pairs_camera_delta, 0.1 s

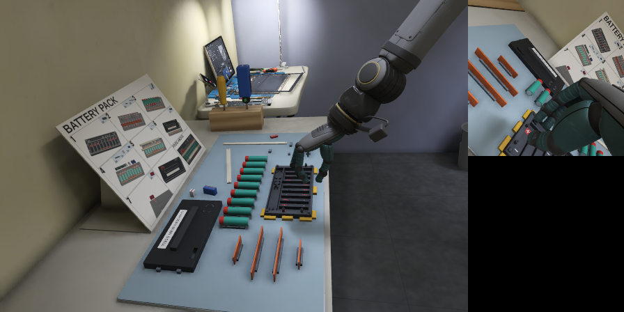R 154 42 680, 6 89 46, -99 -2 16, 13, tips 13 26 105, 18 52 105, 3 52 105. Base. Camera 481, -12 -89 -45

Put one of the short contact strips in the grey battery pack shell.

position x=-23 y=+61 z=-32 rotation rx=+0.1 ry=+1.5 rz=+1.5 grip=-1 thumb thumb_x=+0 thumb_y=+0 thumb_z=+0 index index_x=+0 index_y=+0 index_z=+0 middle middle_x=+0 middle_y=+0 middle_z=+0
